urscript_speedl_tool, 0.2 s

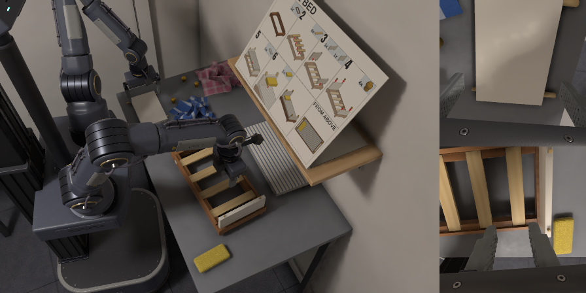R 36 1048 655, 1 100 0, 49 0 -87, 36. L -289 1194 1132, 0 100 0, -91 0 -42, 110. Base. Camera 2019, 1 81 59, 100 -1 0

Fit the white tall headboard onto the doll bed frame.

speedl(in_tool([0.001, -0.002, 0.000, 0.00, 0.00, 0.00]), a=5) # right
rq_move(171) # right
speedl(in_tool([0.002, -0.002, 0.098, 0.00, 0.00, 0.00]), a=5) # left
rq_move(0) # left
set_base([0.000, 0.000, 0.00])
